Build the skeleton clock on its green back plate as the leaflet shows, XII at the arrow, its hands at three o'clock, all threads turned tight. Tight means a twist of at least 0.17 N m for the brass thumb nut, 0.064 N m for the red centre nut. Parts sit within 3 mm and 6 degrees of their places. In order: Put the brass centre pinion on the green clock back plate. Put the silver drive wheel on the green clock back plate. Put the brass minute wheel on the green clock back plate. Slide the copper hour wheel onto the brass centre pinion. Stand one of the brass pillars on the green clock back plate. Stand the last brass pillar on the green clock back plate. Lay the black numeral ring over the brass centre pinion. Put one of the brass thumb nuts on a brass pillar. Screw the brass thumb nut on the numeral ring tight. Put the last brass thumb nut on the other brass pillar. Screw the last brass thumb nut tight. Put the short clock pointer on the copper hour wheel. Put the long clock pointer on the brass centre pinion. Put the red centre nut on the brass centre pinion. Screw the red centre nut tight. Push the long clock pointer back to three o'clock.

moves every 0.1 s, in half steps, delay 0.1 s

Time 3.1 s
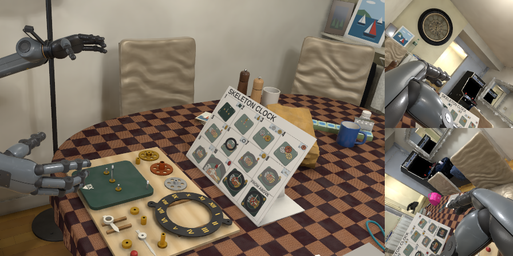C526 R449600411551508586583521448096t517487622i529606624m506607625r482607621e352664378 L424595567577504436438529427096t517513622i529394624m506393625r482393621e295644577

hold
B505500500
B518500500
B531500500
B536500500
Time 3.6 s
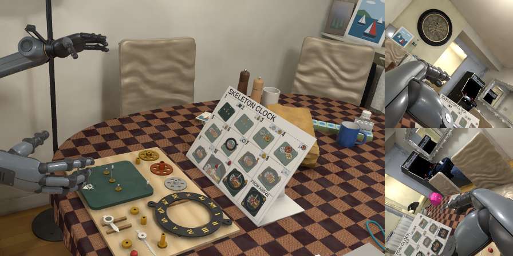C526 R451599413551507586583520448096t517487622i529606624m506607625r482607621e355664380 L427594569577503436438530427096t517513622i529394624m506393625r482393621e298644579

B530500500
B515500500
hold
hold
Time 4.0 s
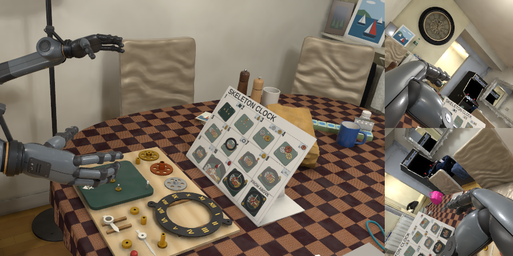C526 R461600421551508586583521448096t517487622i529606624m506607625r482607621e364664387 L437596577577504436438529427096t517513622i529394623m506393625r482393621e307644586

hold
hold
hold
hold
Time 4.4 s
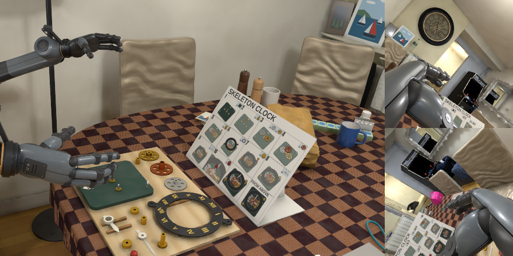C526 R461600421551508585583521448096t517487622i529606624m506607625r482607621e364664387 L436596577577504436438529427096t517513622i529394623m506393625r482393621e307644586

hold
hold
hold
hold
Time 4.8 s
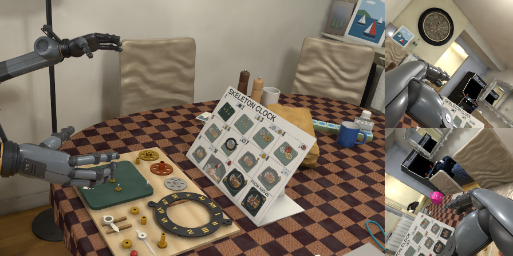C526 R460600420551508586583521448096t517487622i529606624m506607625r482607621e364664387 L436595576577504436438529427096t517513622i529394623m506393625r482393621e307644586

Re493498511 Le500500496
Re489494520 Le500500488
Re490494527 Le500498488
Re501502525
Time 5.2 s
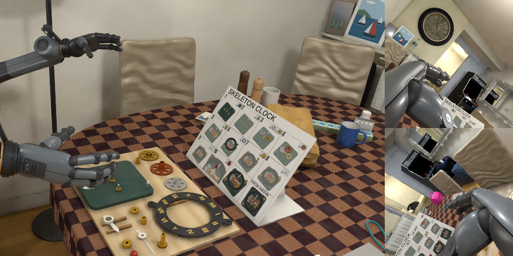C526 R460599420551508585583521448096t517487622i529606624m506607625r482607621e363663389 L436595576577504436438529427096t517513622i529394623m506393625r482393621e307644585

hold
hold
hold
hold
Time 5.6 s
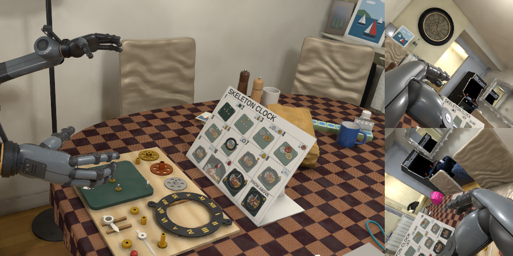C526 R460600420551508585583521448096t517487622i529606624m506607625r482607621e363664392 L436595576577504436438529427096t517513622i529394623m506393625r482393621e307644584

Rm500499500
Rm500488501r501494501
Rm500457489r503467498
Ri500499500m500442465r505439475
Rm500456456r504445454
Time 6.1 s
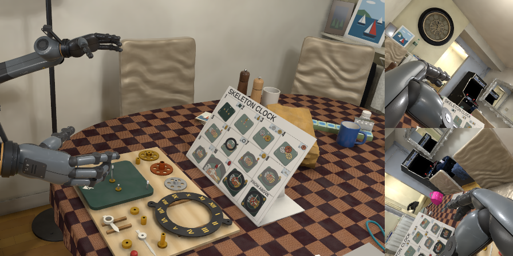C526 R460600420551508585583521448088t517487622i529606624m506576620r484584621e363664392 L436595576577504436438529427096t517513622i529394623m506393625r482393621e307644584

Rm500480466r502470451
Rr500492473
Rm500498493
Rm500499495r500500495
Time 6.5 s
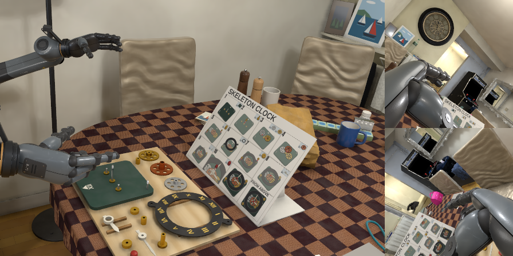C526 R460600420551508585583521448071t517487622i529605624m506544579r487540571e363664392 L436595576577504436438529427096t517513622i529394623m506393625r482393621e307644584

R504500502t500505501i499490501m500500497e492488491
R512502509498500501500t500510502i498485502e475464469
R528508520496502505500t500510501i499485501e473444446
R545512536492506507500t500512500i499487500e505440434
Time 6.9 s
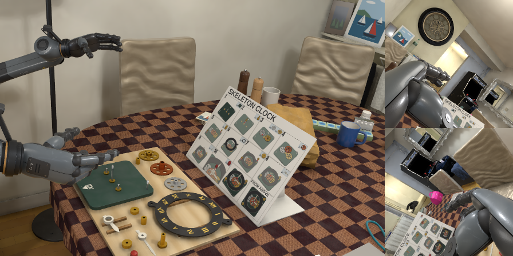C526 R462600422551509585583521448058t517494623i528593625m506544575r487540567e360660389 L436595576577504436438529427096t517513622i529394623m506393625r482393621e307644584

R562516550492506510500t500512500i499489500e550446431
R575520560490508511500t500513500i499489500
R582522565488508512500t500514500i499488500
R585520566487510513500t500512500i499488500
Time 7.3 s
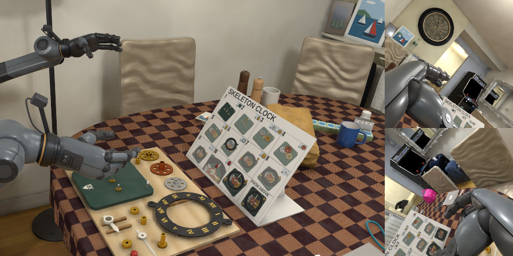C526 R477604433554518582579523443036t517509624i526578625m506544575r487540567e369648375 L436595576577504436438529427096t517513622i529394623m506393625r482393621e307644584

R585520566488510514500t500509500
R583520567487510513500t500507500i500494500
R586520568487510513500t500508500i500496500
R585518566487510513500t500501500i500495499
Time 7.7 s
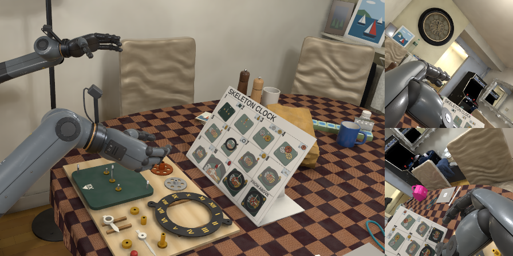C526 R495610447556531577573526437019t517520624i525568625m506544575r487540567e397635367 L436595576577504436438529427096t517513622i529394623m506393625r482393621e307644584

R585518566487510513500t501511498i499486496m500500498r500500498e614404521
R585518566488510512500t500503500i500501500m500500499r500500501e606388535
R579520560488510512500t500506499i500497499r500501500
R570522552487508513500t499499501i500507502m500500501r500500501
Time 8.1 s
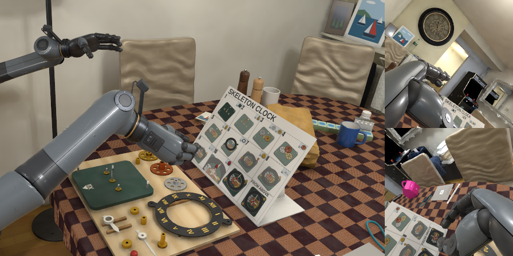C526 R514615461557543571567527430008t517528623i525561624m506544574r487540566e422615372 L436595576577504436438529427096t517513622i529394623m506393625r482393621e307644584

R548526530487510513500
R519532501487512513500
R487544478487510513500
R459560462486510515500
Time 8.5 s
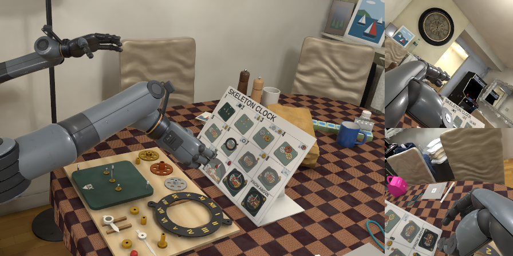C526 R521623466556555562559526423011t517527624i525565625m506544575r487540567e433593381 L436595577577504436438529427096t517513622i529394623m506393625r482393621e307644584

R446568451485510518500
R442568448485510518500
R439568448485510518500
R439568448484510516500
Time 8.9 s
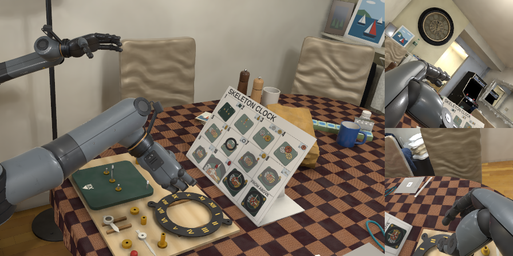C526 R510638455553568551550524417011t517527624i525565625m506544575r487540567e429602376 L436595576577504436438529427096t517513622i529394623m506393625r482393621e307644584

R439568448484510516500
R442568448484510516500
R449564453486510515500
R460556463489508513500
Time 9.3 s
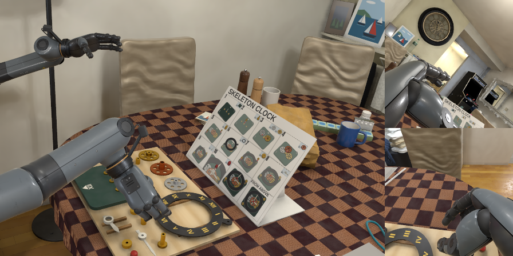C526 R497653443547579539541520411011t517527624i525565625m506544575r487540567e421608371 L436595576577504436438529427096t517513622i529394623m506393625r482393621e307644584

R471544475492506510500
R483528487494502506500
R492514495
hold
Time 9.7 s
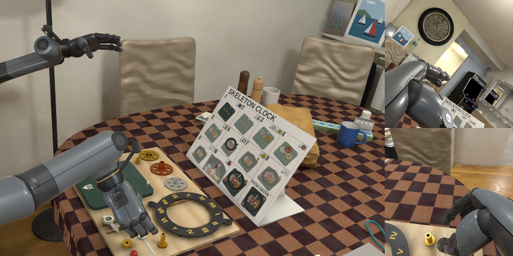C526 R491661438544584533537517409011t517527624i525565625m506544575r487540567e418610369 L436595576577504436438529427096t517513622i529394623m506393625r482393621e307644584

hold
hold
R503504501
R506510503500502500500
R513516506
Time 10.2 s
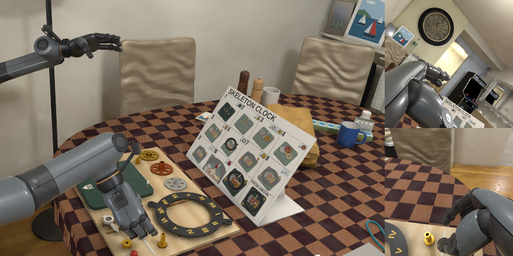C526 R492662438544584533537517409011t517527624i525565625m506544575r487540567e418610369 L436595576577504436438529427096t517513622i529394623m506393625r482393621e307644584

R518522510
R518524510
R517524509
R513520506
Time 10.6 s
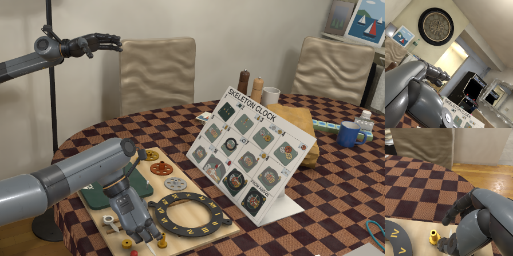C526 R495667440544584533536517408011t517527624i525565625m506544575r487540567e423608372 L436595576577504436438529427096t517513622i529394623m506393625r482393621e307644584

R512518505
R511518503
R510518506
R509518507
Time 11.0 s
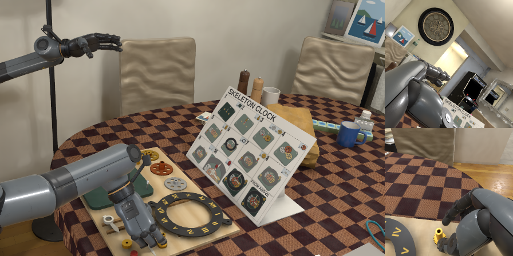C526 R498672441544584533536517408011t517527624i525565625m506544575r487540567e426608374 L436595576577504436438529427096t517513622i529394623m506393625r482393621e307644584

R509516504e511502510
R507512500
R503506501
R501502502
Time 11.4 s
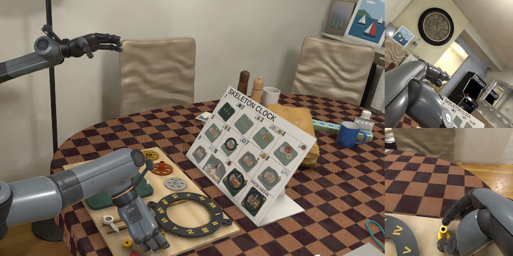C526 R499675442544584533536517408011t517527624i525565625m506544575r487540567e428609375 L436595576577504436438529427096t517513622i529394623m506393625r482393621e307644584

hold
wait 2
Rt500506500i499495500
hold
Rt500506500i499494500
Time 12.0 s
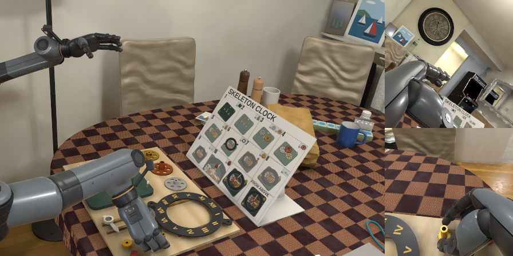C526 R500675442544584533536518408010t517528624i525565625m506544575r487540567e428609376 L436595576577504436438529427096t517513622i529394623m506393625r482393621e307644584

Rt500505500i499494500
Rt500505500i499494500
Rt500503500i499494500
Rt501503499i500496498
